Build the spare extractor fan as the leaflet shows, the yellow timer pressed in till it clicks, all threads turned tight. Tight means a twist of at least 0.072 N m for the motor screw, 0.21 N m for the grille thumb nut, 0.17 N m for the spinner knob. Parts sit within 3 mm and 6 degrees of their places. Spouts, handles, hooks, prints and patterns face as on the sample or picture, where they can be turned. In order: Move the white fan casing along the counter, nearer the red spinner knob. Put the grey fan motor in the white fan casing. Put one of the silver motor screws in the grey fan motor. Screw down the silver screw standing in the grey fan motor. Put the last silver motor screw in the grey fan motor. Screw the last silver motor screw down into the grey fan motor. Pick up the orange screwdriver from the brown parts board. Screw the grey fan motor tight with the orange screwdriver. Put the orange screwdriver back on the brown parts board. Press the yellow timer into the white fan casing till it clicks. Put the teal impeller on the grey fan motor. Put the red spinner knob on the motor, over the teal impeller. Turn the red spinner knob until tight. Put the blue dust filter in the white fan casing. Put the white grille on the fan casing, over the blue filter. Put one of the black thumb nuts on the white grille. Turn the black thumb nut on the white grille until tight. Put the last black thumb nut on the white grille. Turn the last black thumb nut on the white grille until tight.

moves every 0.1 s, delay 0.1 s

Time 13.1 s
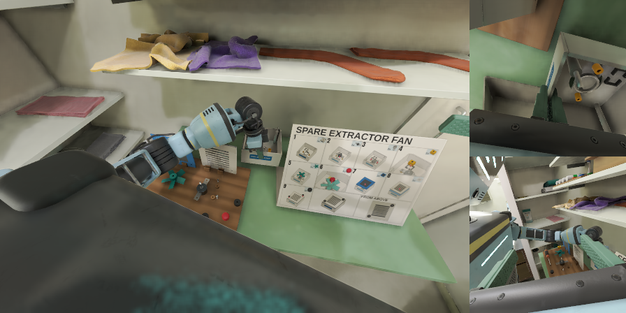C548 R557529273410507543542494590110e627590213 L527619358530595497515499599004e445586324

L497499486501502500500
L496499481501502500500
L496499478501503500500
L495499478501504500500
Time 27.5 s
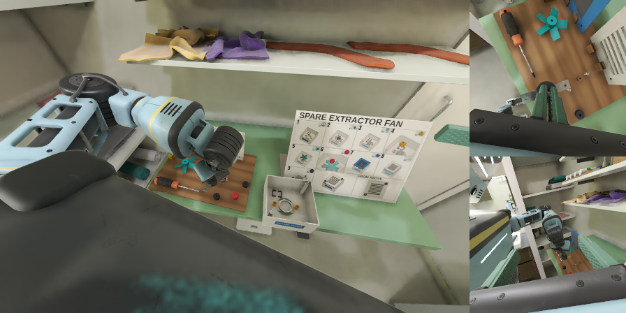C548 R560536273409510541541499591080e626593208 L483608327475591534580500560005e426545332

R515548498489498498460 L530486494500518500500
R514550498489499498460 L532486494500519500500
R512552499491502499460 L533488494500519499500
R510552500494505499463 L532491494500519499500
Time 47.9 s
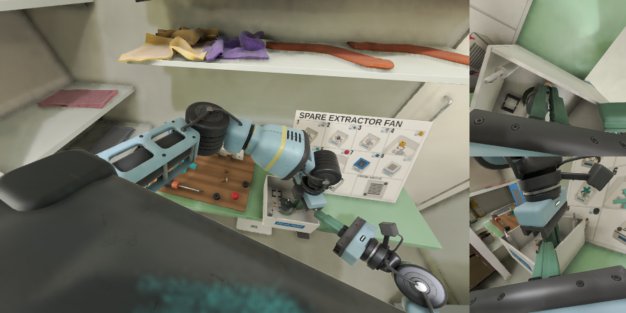C548 R564619298442525577580500560000e586623181 L557634313500600502515502401015e484558321

hold
hold
L501500500500498500500
L501501500500487500500
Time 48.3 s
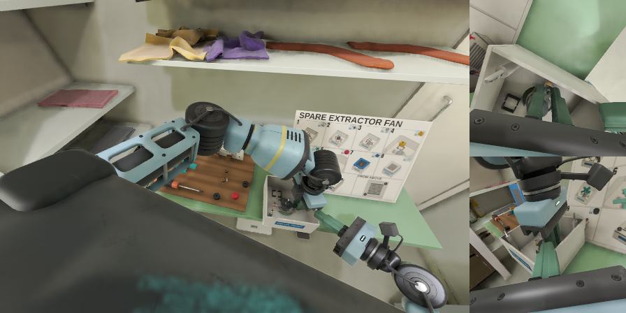C548 R564619298442525577580500560000e586623181 L557634313500600502516502401014e485558321

L500501500500474500500
L500500500500463500500e500497501
L500500500500455500500
L500500500500451500500
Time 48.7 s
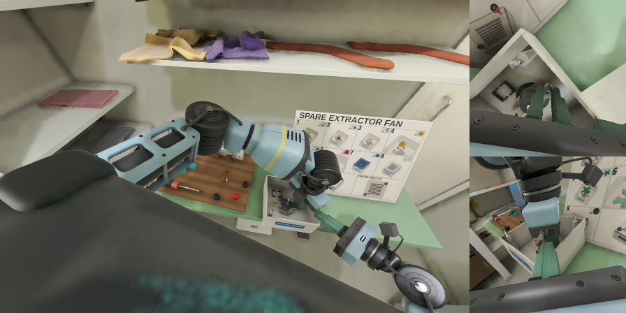C548 R564619298442525577580500560000e586623181 L557634313500600502564501423014e485558321

L500499501500450500500
L500500500500450500500
L500500500500450500500
L500500500500450500500
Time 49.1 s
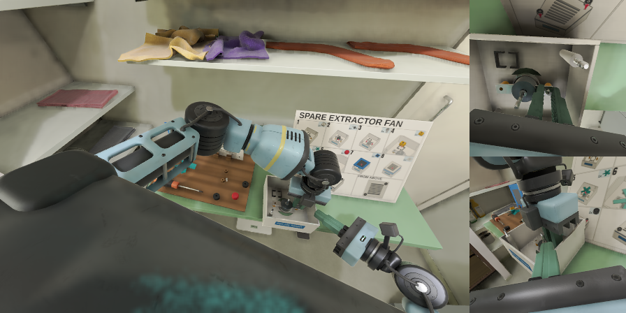C548 R564619298442525577580500560000e586623181 L557633313500600502599500488014e484558321

L501500500500450500500
L501500500500450500500
L500500500500450500500
L500501500500450500500
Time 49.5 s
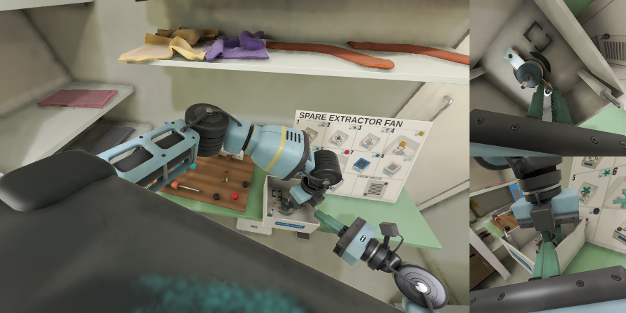C548 R564619298442525577580500560000e586623181 L557633313500600502580499560014e484559321

L500500500500450500500
L500500500500450500500
L500500500500450500500
L500500500500450500500e500499500
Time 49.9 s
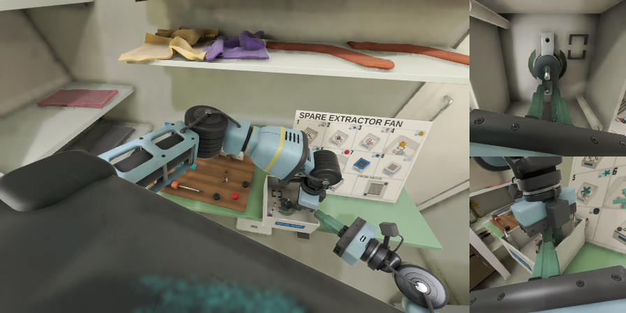C548 R564619298442525577580500560000e586623181 L557633313500600502516498599014e484561321

L500500501500450500500
L501500500500451500500
L500501500500450500500
L500500500500450500500
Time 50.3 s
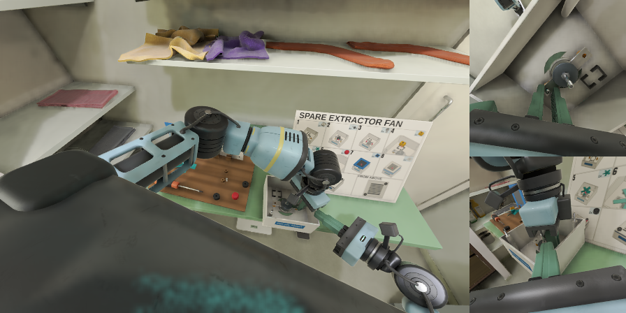C548 R564619298442525577580500560000e586623181 L557634313500600502444499583014e484561321

L500500500500450500500
L501500500500450500500
L500500500500450500500
L500500500500450500500
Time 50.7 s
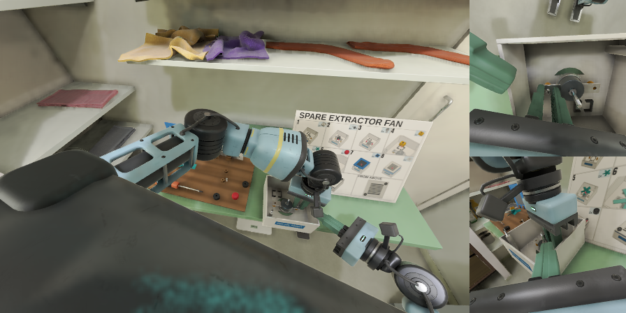C548 R564619298442525577580500560000e586623181 L557633313500600502402500521014e483562321

L500500501500452501500
L500500500500459500500
L501500500500468500500
L500500500500482500500
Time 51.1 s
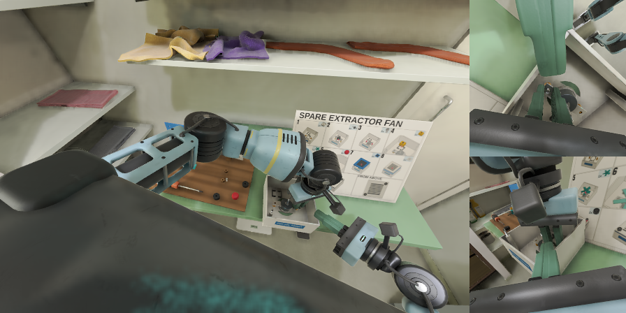C548 R564619298442525577580500560000e586623181 L557633313500600502408501460014e483564321

L500500500500494500500
hold
L500500501500500500486
hold
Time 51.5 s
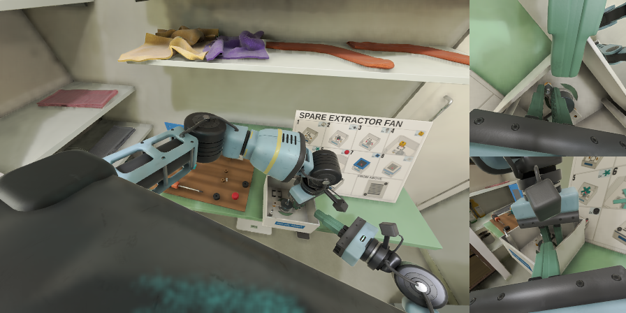C548 R564619298442525577580500560000e586623181 L557633313500600502411501455014e483564321

L501500500
hold
L501500500500503500500
L500500500500513500500
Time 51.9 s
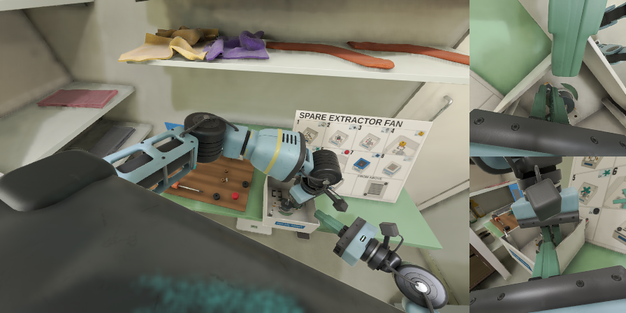C548 R564619298442525577580500560000e586623181 L557633313500600502410501456008e483564321

L500500500500525500500
L500500500500537500500
L500500500500546500500
L500500500500549500500
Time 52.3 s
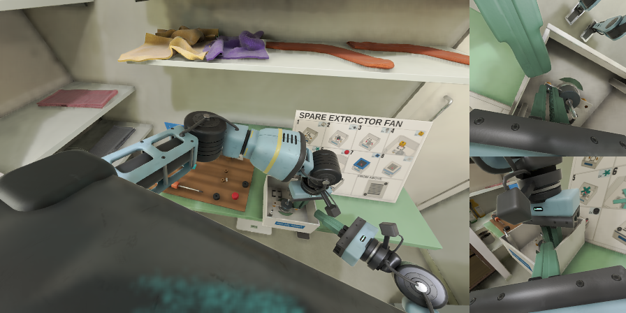C548 R564619298442525577580500560000e586623181 L557633313500600502400500508008e483563321

L500500500500550500500
L500500500500550500500
L500501500500550500500
L499501500500550500500
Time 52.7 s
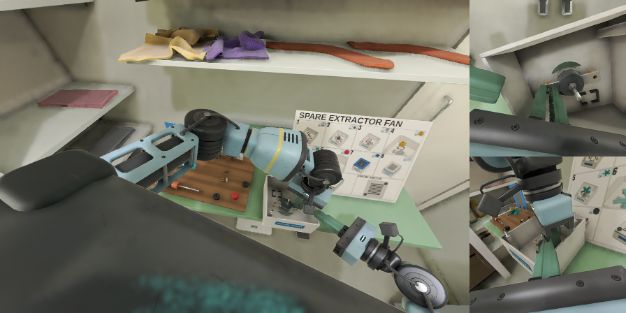C548 R564619298442525577580500560000e586623181 L557633313500600502433499574008e483562321

L499501500500550500500e501494501
L499501500500550500500
L499501500500550500500
L499501501500550500500
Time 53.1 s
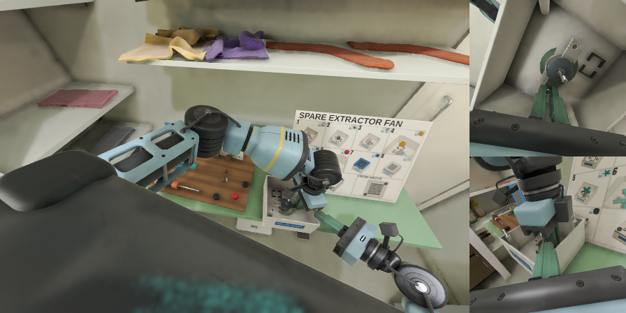C548 R564619298442525577580500560000e586623181 L557633313500600502503498600008e484560321

L499501501500550500500
L499501501500549500500
L499501501501549501500
L500501501501550501500
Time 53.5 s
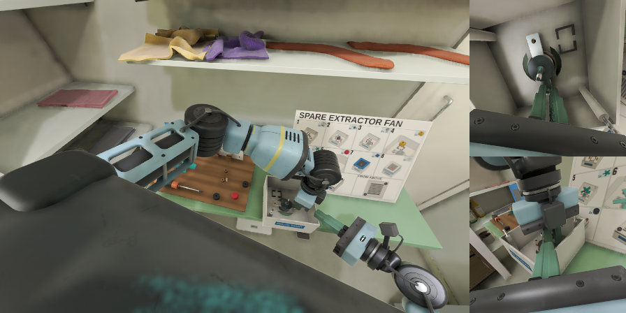C548 R564619298442525577580500560000e586623181 L557633313500600502577499563008e484559321

L500501501500550500500
L500501501500550500500
L500501501500550500500
L500501501500550500500
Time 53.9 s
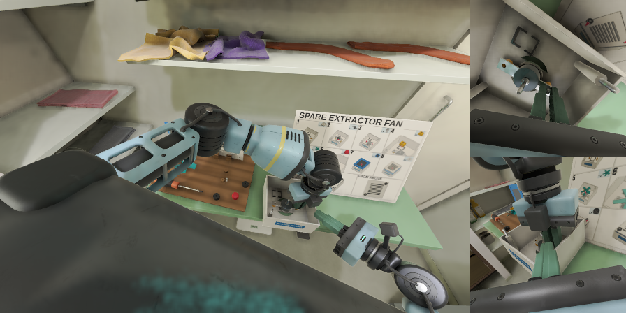C548 R564619298442525577580500560000e586623181 L557633313500600501600500502008e484559321

L500501501500550500500
L500501501500550500500
L500501501500550500500
L501501501500550500500
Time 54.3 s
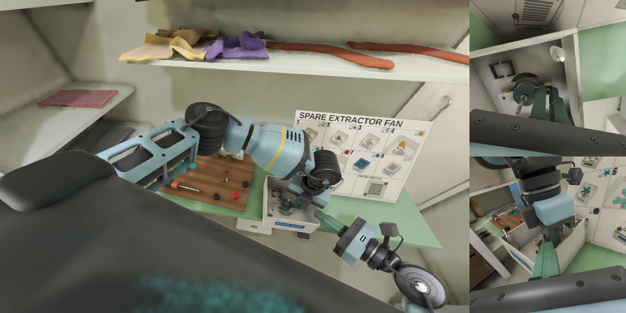C548 R564619298442525577580500560000e586623181 L557633313500600501574501432008e484558321

L501501501500548500500
L501501501500541499500
L501501501500532499500
L501501501500518500500
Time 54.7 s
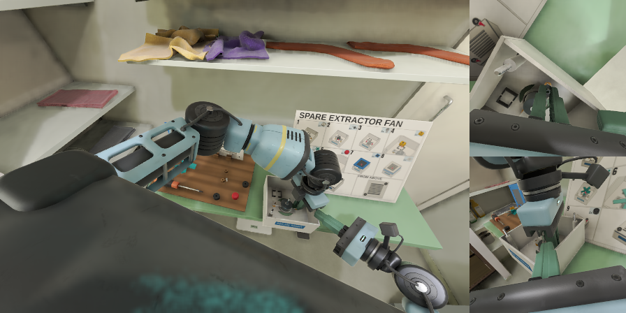C548 R564619298442525577580500560000e586623181 L557633313500600501520501402008e485558321

hold
hold
L501501501500500500510
L501501501500500500506
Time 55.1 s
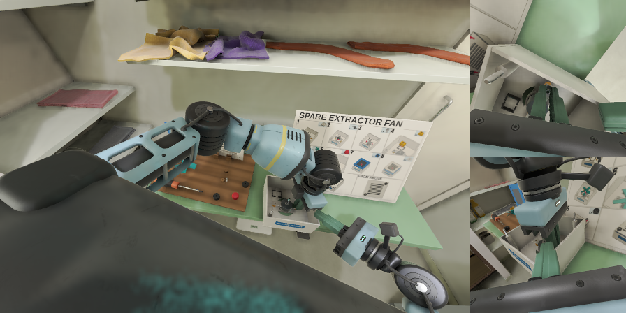C548 R564619298442525577580500560000e586623181 L557633313499600501515501401015e485558321

L500500500
hold
L500500500501497499500
L501500500500487500500
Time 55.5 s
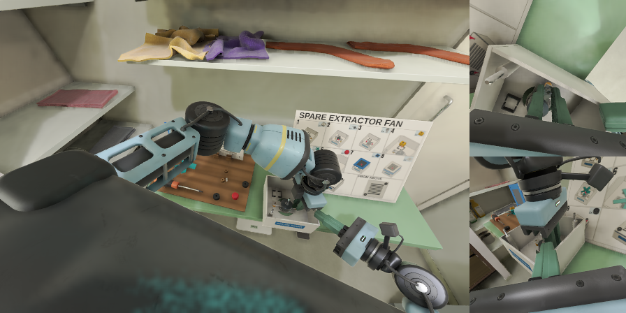C548 R564619298442525577580500560000e586623181 L557634313500600502516502401014e484558321

L501500500500475500500
L500500499500463500500
L500500500500454500500e500498500
L500500500500451500500
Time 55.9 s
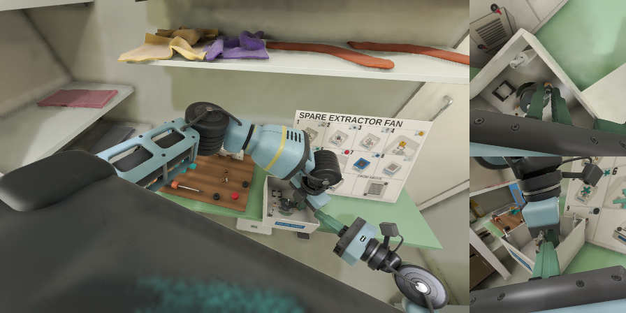C548 R564619298442525577580500560000e586623181 L557634313500600502564501423014e485558321

L500500500500450500500
L500501500500450500500
L501500500500450500500
L501500500500450500500
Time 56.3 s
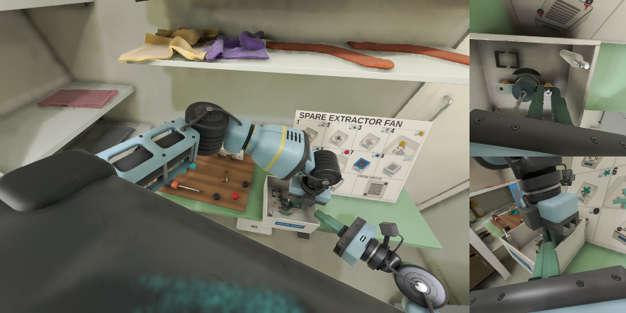C548 R564619298442525577580500560000e586623181 L557633313500600502600500498014e484558321

L500500500500450500500
L500501500500450500500
L500501500500450500500
L500500500500451500500
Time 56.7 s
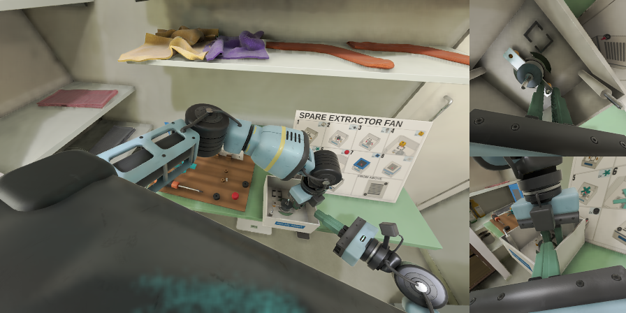C548 R564619298442525577580500560000e586623181 L557634313500600502580499560014e484559321

L500499501500450500500
L500500500500450500500
L500500500500450500500e500499500
L500500500500450500500
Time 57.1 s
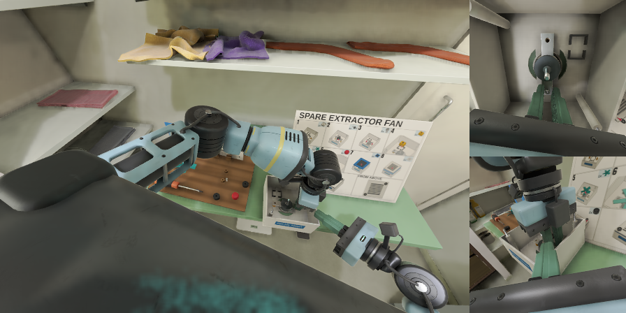C548 R564619298442525577580500560000e586623181 L557633313500600502506498600014e484560321

L501500500500451500500
L500501500500450500500
L500500500500450500500
L500500500500450500500
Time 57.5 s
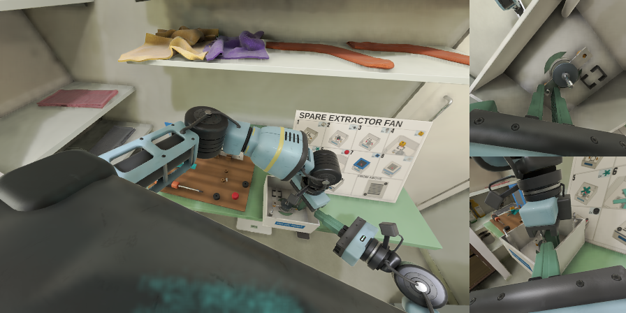C548 R564619298442525577580500560000e586623181 L557633313500600502436499577014e484561321

L500500500500450500500
L500500500500450500500
L500500500500451500500
L500500501500450501500
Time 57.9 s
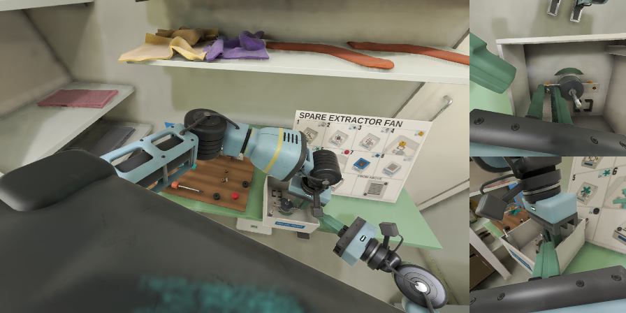C548 R564619298442525577580500560000e586623181 L557633313500600502402500521014e483562321

L500500501500451501500
L501500500500458500500
L501500500500468500500
L500500500500483500500
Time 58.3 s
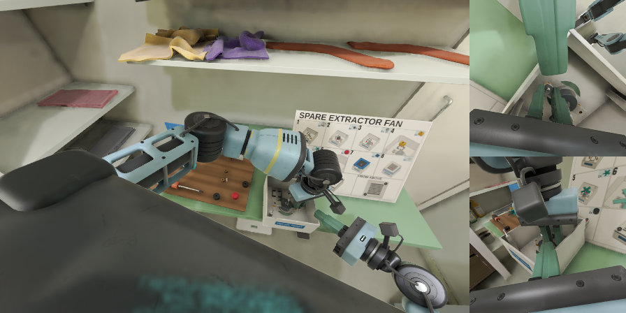C548 R564619298442525577580500560000e586623181 L557633313500600502409500459014e483564321

L500500500500495500500
hold
L500501500500500500486
hold
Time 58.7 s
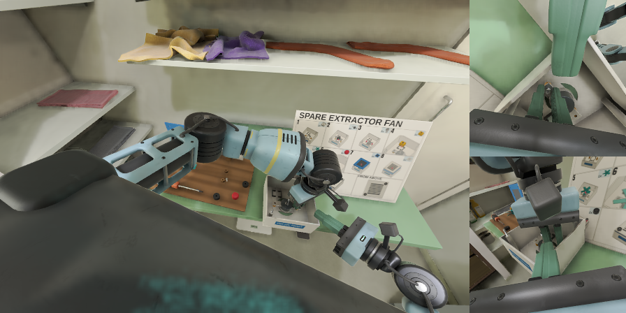C548 R564619298442525577580500560000e586623181 L557633313500600502411501455009e483564321

hold
hold
L500500500500502500500
L500500500500513500500
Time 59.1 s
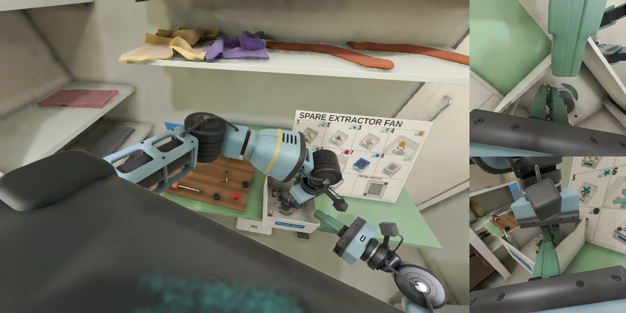C548 R564619298442525577580500560000e586623181 L557633313500600502410501456008e483564321

L500500500500526500500
L500500500500537500500e502494501
L500500500500545500500
L500501500500549500500
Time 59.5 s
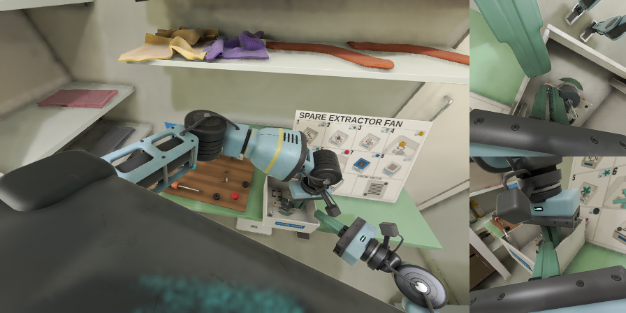C548 R564619298442525577580500560000e586623181 L557633313500600502400500507008e483562321

L500501500500550500500
L500501500500550500500
L500501500500550500500
L500501500500550500500
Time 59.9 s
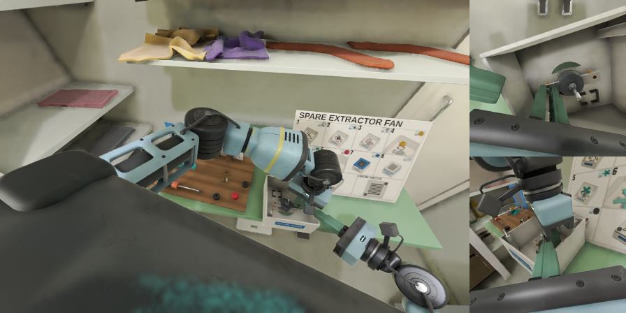C548 R564619298442525577580500560000e586623181 L557633313500600502433499574008e484561321

L499501500500550500500
L499501500500550500500
L499501500500550500500
L500501501500550500500
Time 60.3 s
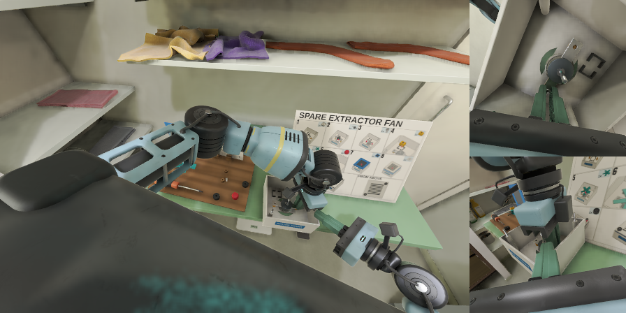C548 R564619298442525577580500560000e586623181 L557633313500600502503498600008e484560321

L500501501500550500500
L500501501500549500500
L500501501500549500500
L500501501500550500500
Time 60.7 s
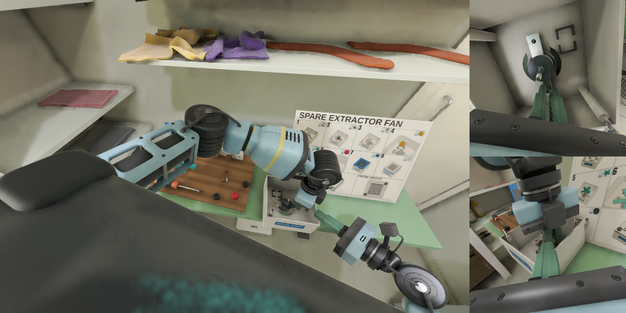C548 R564619298442525577580500560000e586623181 L557633313500600502577499564008e484559321

L500501501500550500500
L500501501500550500500
L500501501501550500500
L500501501501550500500
